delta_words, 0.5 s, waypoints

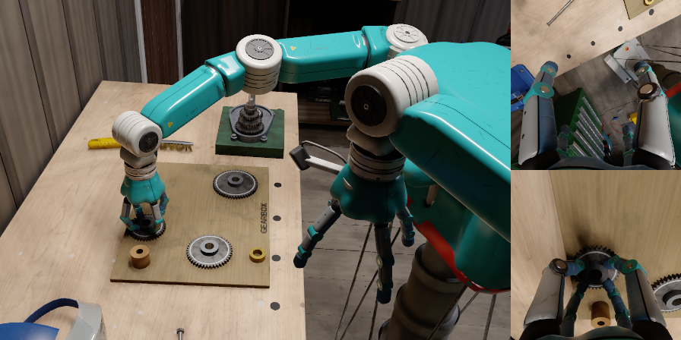R -192 717 780, 0 100 0, 67 0 -74, 32, tips 0 -23 124, 23 0 124, 0 23 124, -23 0 124. L 145 446 447, 0 100 0, -29 0 96, 126, tips 0 73 123, 73 0 123, 0 -73 123, -73 0 123. Camera 1628, 3 59 80, 100 -5 0

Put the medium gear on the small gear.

R right 5 up 17 away 10 tipaway 0 close 19t500523487i468500479m500469480r531500481 L left 1 tipaway 0
